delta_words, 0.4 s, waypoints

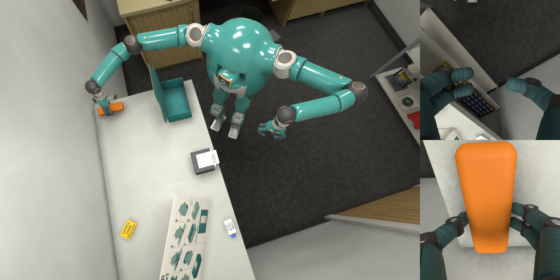R -635 1114 544, -13 99 -3, 30 1 -95, 52, tips 0 -36 145, 12 33 146, -12 33 146. L 293 978 320, -2 100 -4, 92 0 -38, 40, tips 0 29 129, 12 -28 131, -12 -28 131. Base. Camera 1145, -1 96 29, 100 1 0

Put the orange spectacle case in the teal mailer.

R right 8 up 96 close 15t500523494i500481496m500482496 L right 0t500500500i500500500m500500500 B500500500
